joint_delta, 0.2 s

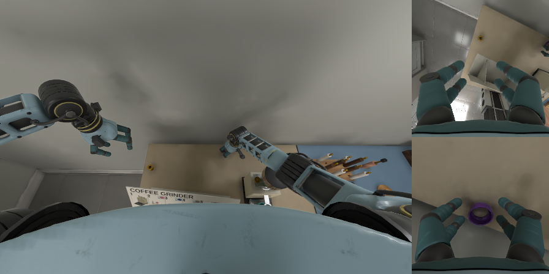R joints 30 9 -55 41 -144 53 90, 463 -139 770, 7 5 -100, -49 87 0, 61, tips 19 -39 131, 19 38 131, -19 38 131, -19 -38 131. L joints 107 86 -118 136 -98 81 -20, 333 297 1124, 0 0 -100, 34 -94 0, 53, tips 18 35 131, 19 -35 131, -19 -34 131, -19 35 131. Torso joints 910. Base. Head 0 62. Camera 118 1 1591, 47 0 -88, 0 -100 0

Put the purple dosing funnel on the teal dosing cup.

R513469501428508465475501t500500500i500500500m500500500r500500500 L500500500500500500500501t500500500i500500500m500500500r500500500 B500500500 E500500
